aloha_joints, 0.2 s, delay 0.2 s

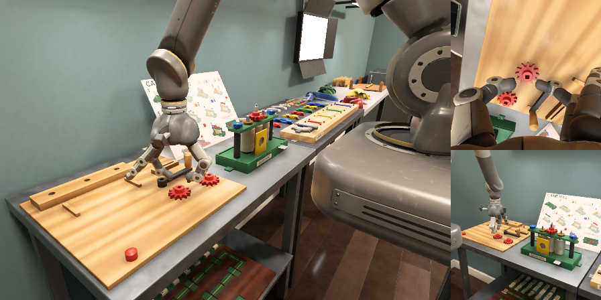R joints -10 32 5 118 -15 36 -18, 516 114 60, 0 0 -100, 89 46 0, 35, tips 0 -30 158, 30 123 159, 0 28 160, -30 125 157. Torso joints 761. Base. Camera 25 496 384, 61 -70 -37, -75 -66 0
[-0.170, 0.554, 0.088, 2.056, -0.255, 0.623, -0.311, 0.23, 0.000, -0.030, 0.158, 0.030, 0.123, 0.159, 0.000, 0.028, 0.160, -0.030, 0.125, 0.157, 0.761, 0.000, 0.000, 0.000]

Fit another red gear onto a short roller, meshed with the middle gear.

[-0.169, 0.583, 0.086, 2.045, -0.252, 0.603, -0.307, 0.21, 0.000, -0.030, 0.158, 0.030, 0.125, 0.156, 0.000, 0.027, 0.160, -0.030, 0.124, 0.157, 0.761, 0.000, 0.000, 0.000]
